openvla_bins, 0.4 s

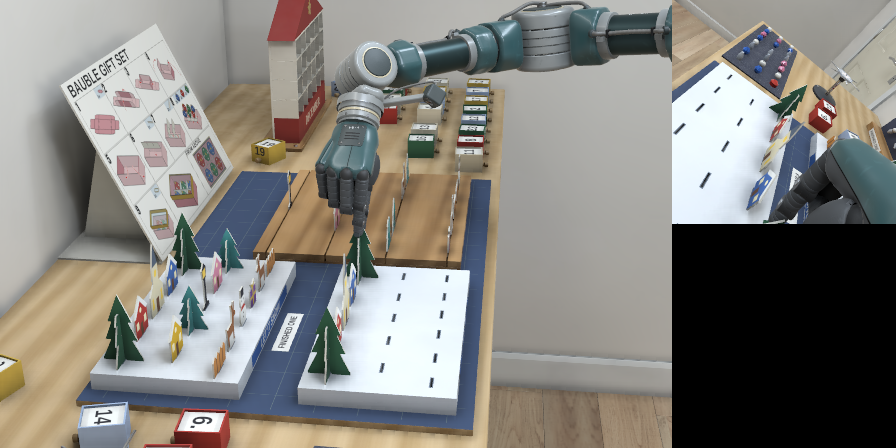R 30 1 1380, -1 96 26, -23 25 -94, 0, tips 16 38 124, 16 53 126, 7 45 62, -10 43 56, -22 42 51. Base. Camera 654, -2 -92 -39

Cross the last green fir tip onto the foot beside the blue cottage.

128 128 128 128 128 128 29 128 118 128 127 138 128 128 128 130 128 126 130 127 129 130 128 128 128
